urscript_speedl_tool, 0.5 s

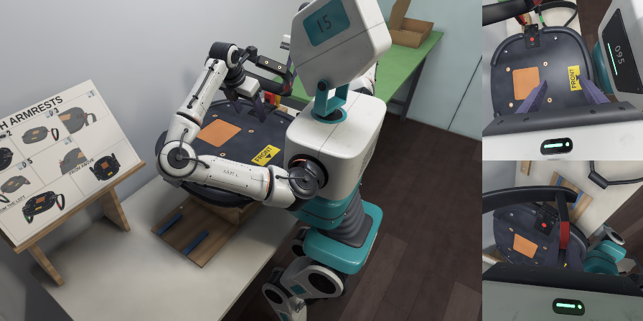R 163 635 1173, -26 93 -26, 94 18 -30, 16. L 13 592 902, 26 91 34, 79 0 -61, 82. Base. Camera 1057, -2 66 75, 100 3 0

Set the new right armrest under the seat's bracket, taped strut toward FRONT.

speedl(in_tool([0.068, 0.050, 0.062, -0.01, -0.47, 0.49]), a=5) # right
rq_move(255) # right
speedl(in_tool([0.136, -0.097, 0.150, 0.00, 0.26, 0.00]), a=5) # left
rq_move(46) # left
set_base([0.000, 0.000, 0.000])
